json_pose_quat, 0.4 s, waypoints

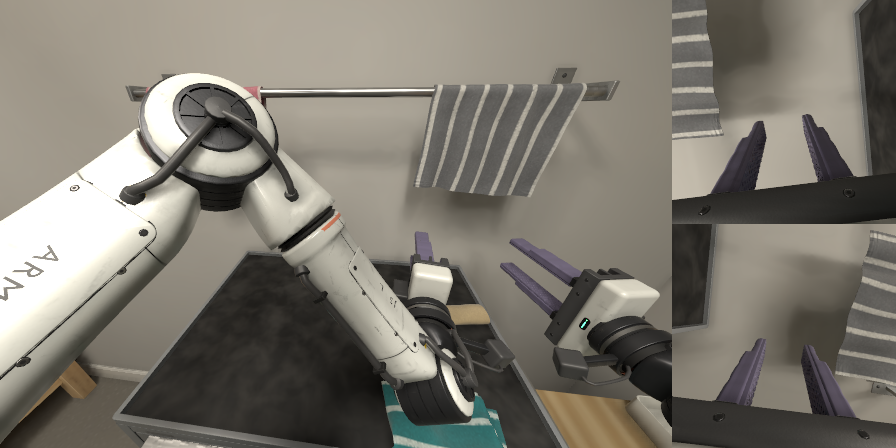R 587 -218 1142, 95 31 -2, 2 1 100, 45. L 563 -40 1143, 100 -1 -2, -2 0 -100, 46. Base. Head 15 28. Camera 158 24 1400, 85 23 -47, 26 -97 0
{"right": {"position": [0.587, -0.218, 1.142], "rotation": [0.415, 0.419, 0.577, 0.565], "gripper": 0.045}, "left": {"position": [0.563, -0.040, 1.143], "rotation": [0.493, -0.501, 0.507, -0.499], "gripper": 0.046}, "base": [0.000, 0.000, 0.000], "head": [0.263, 0.488]}

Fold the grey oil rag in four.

{"right": {"position": [0.621, -0.225, 1.179], "rotation": [0.515, 0.295, 0.453, 0.665], "gripper": 0.048}, "left": {"position": [0.598, -0.041, 1.181], "rotation": [0.606, -0.362, 0.406, -0.580]}}
